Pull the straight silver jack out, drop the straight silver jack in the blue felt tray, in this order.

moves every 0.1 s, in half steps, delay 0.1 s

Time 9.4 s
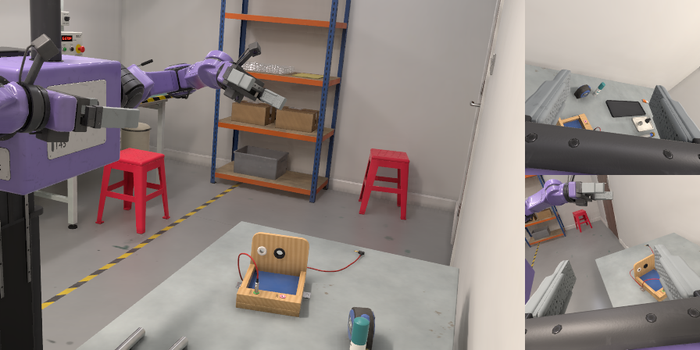C516 R443543466561513578579501438094e330563426 L506541547557512419429458444094e443551667

hold
R501498501
R507492502504500499500
R518482505509500495500
R532472506517502492500e520486484
R548462508523506490500e525476480
R565458505532510490500e536468475
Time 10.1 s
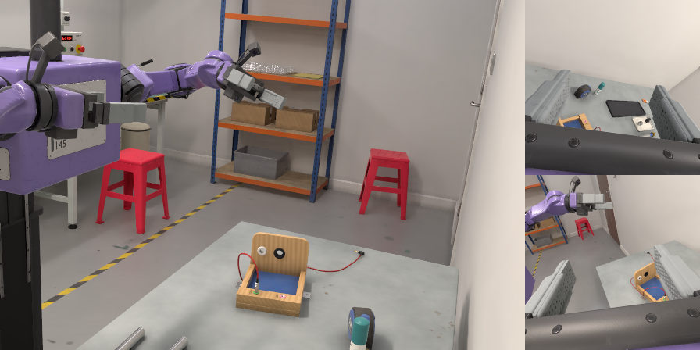C516 R447540466562506578578502438094e332562425 L506541547557513419429458444094e443551667

R582458500536516491500e546468471
R601468491538524497500e559468467
R619484485538532503500e571468467
R634514480535538514500
R644550479529544525500
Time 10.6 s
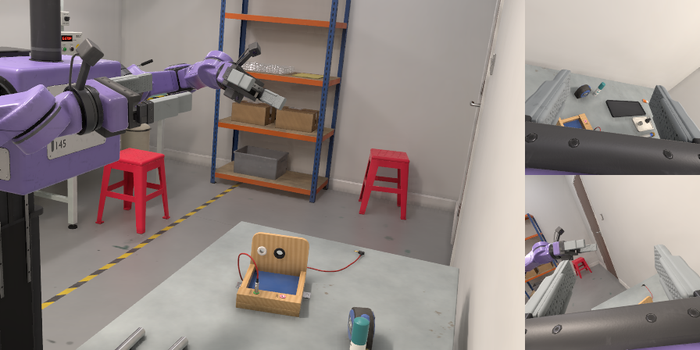C516 R467532466573484567569517429094e343555418 L506541547557513419429458444094e443551667

R644594482520546539500
R633636491509546554500
R613674507497540565500e608488487
R584694526482532571500e609496494
R555704542469520572500e610500502
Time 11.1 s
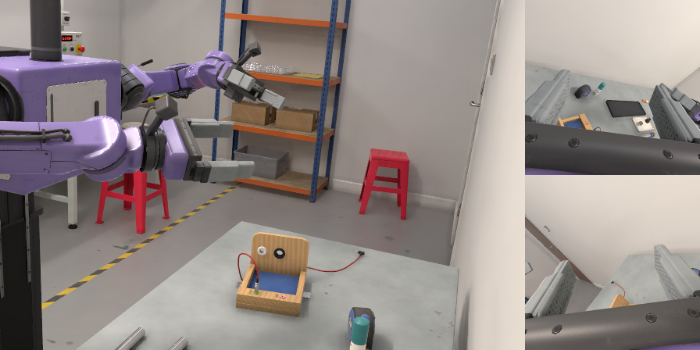C516 R496558464592508539533542415094e365549413 L506541547557513419429458444094e443551667

R526694555456506570500e607502507
R503676560448494564500e607498516
R485648560444484557500e597498519
R475622556447478549500e585498522
R471596548453474541500e573500523
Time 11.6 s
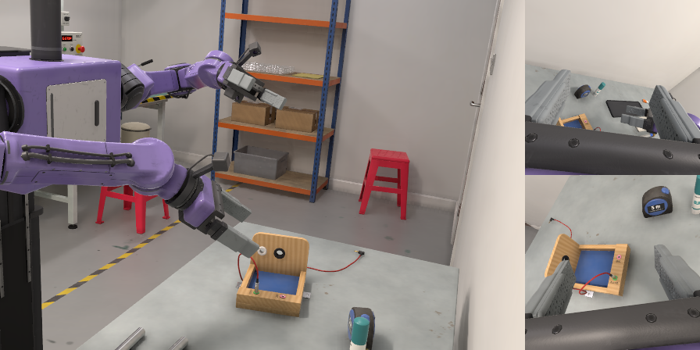C516 R500599477572564525518518403094e392550415 L506541547557513419429458444094e443551667

R472574540460476534500e566500524
R475554532468478527500e547500519
R479534522478484518500e535500514
R487520512488490511500e519502509
hold
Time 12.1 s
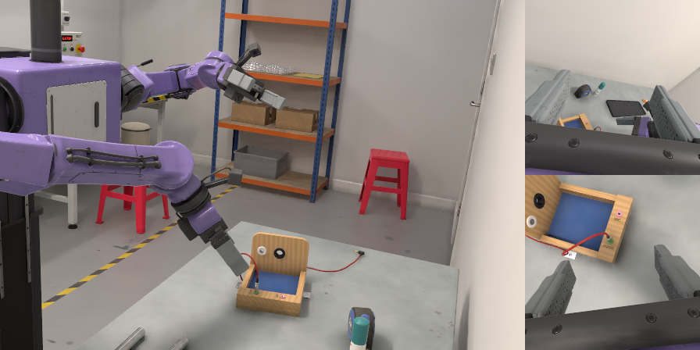C516 R495611483556581518530501405094e402550419 L506541547557513419429458444094e443552667

hold
hold
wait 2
R501504501500500500460
R506512503500500500460
R514524506500500500460
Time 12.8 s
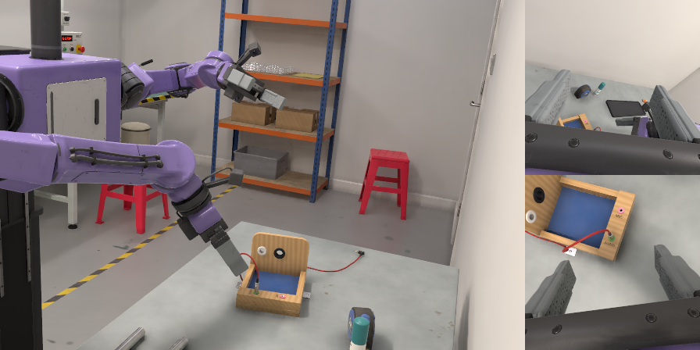C516 R495611483555582518531500405085e403550419 L506541547557513419429458444094e443551667

R522532509500500500475
R531544513
R535554514
R538556514
R536552513
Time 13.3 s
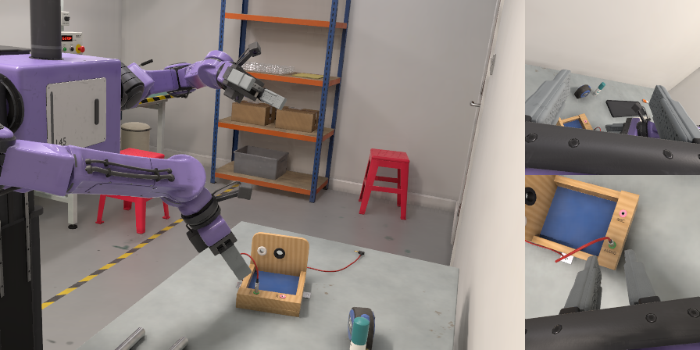C516 R500619485554582518531500405030e408553422 L506541547557513419429458444094e443551667

R528540510
R520528506
R511514503499500499500
R506506500
hold
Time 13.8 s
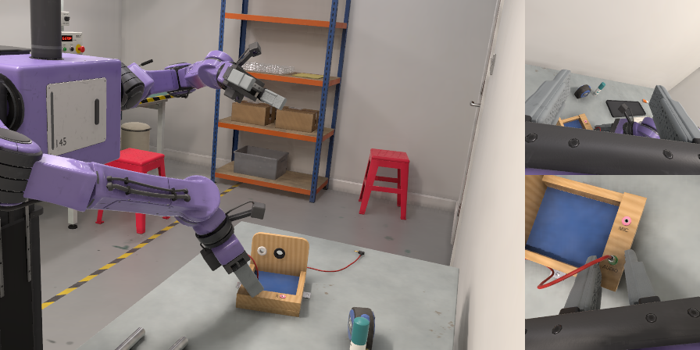C516 R506627487554582518531500405030e414557426 L506541547557513419429458444094e443551667

hold
hold
R500500500500500500470
hold
hold
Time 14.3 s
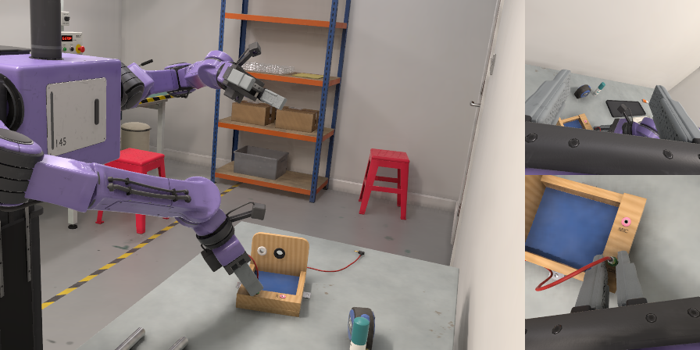C516 R506628488555582517531500405005e414557427 L506541547557513419429458444094e443551667

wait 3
R500496500
R500492500
R500486500
R500482500
R500478500
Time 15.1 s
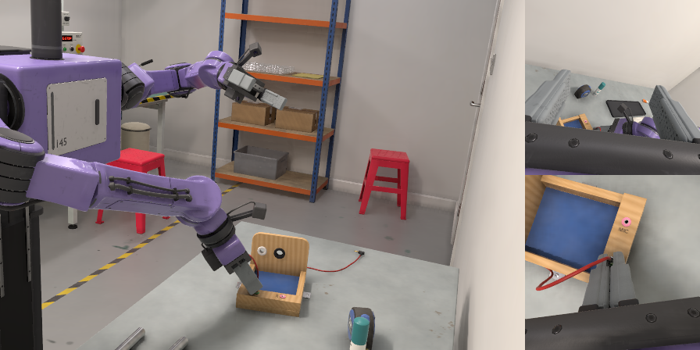C516 R506627488554582517531500405005e415557427 L506542546557513419429458444094e443551667

R500476500
R500478500
R499480499
R499482499
R499482499
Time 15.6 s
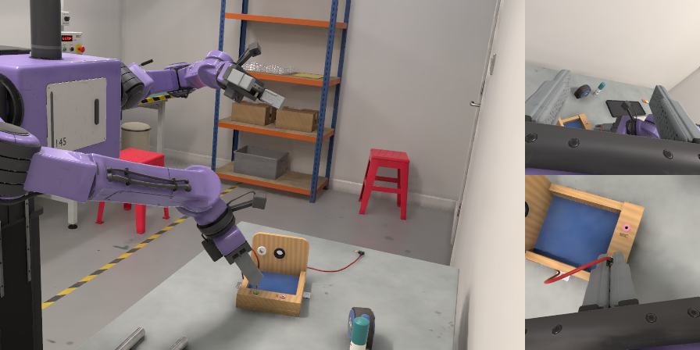C516 R506622487555582517531499405005e414555426 L506541547557513419429458444094e443551667

R499488501
R500492500
hold
hold
hold
R504500510494500505500
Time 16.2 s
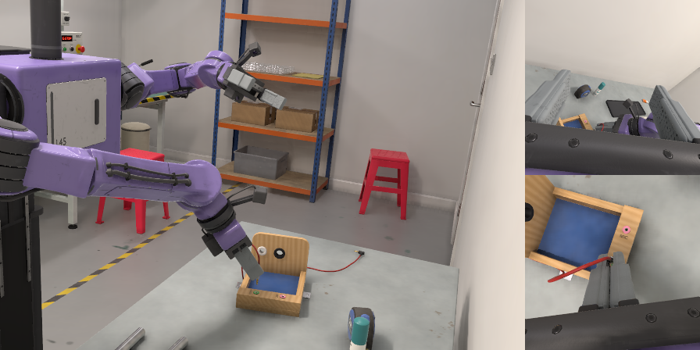C516 R506620488555582517531500405005e414553426 L506541547557513419429458444094e443551667

R509502524484500512500
R517504542475500520500
R521508549468500524500
R523512552465500527500
R519518550465500527500
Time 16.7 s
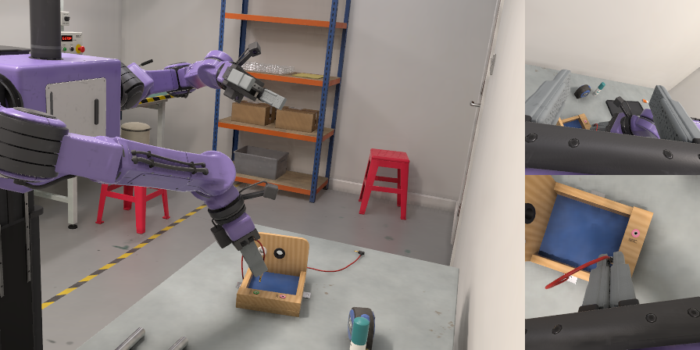C516 R509621494544590505532489406005e427548439 L506541547557513419429458444094e443551667

R515528540468502524500
R510534529472500520500
R505534517481500512500
R502526509
hold
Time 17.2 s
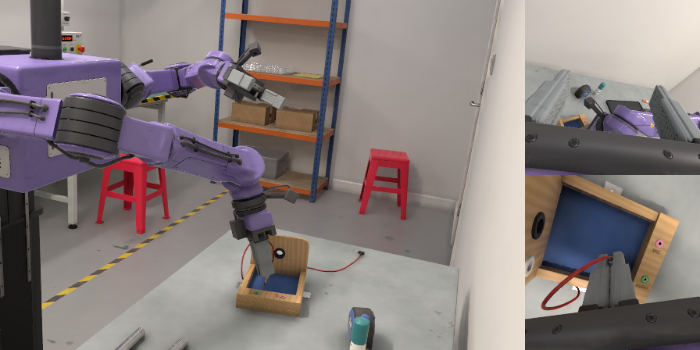C516 R512627501530594486534476409005e437547455 L506541547557513419429458444094e443551667

hold
hold
hold
hold
R500500500500500500529
